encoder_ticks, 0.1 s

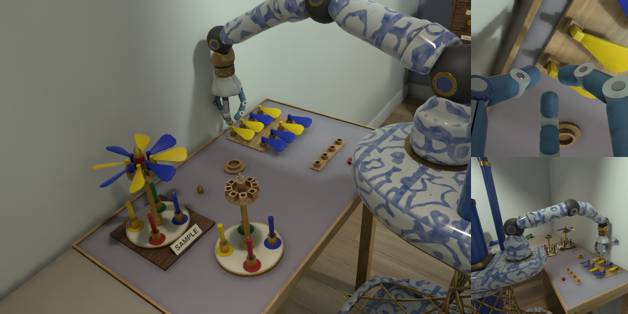R joints 7 71 30 54 -32 63 -168, 677 55 71, 0 -1 -100, -99 -13 0, 20, tips 0 -18 147, 16 9 147, -15 9 146. Torso joints 562. Base. Camera -209 798 761, 62 -52 -59, -69 -71 -10
2133,2851,2389,2658,1678,2764,140,20,0,-18,147,16,9,147,-15,9,146,562,0,0,2048

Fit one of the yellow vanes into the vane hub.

2132,2856,2388,2657,1677,2760,141,20,0,-18,147,15,9,146,-15,9,146,561,0,0,2048
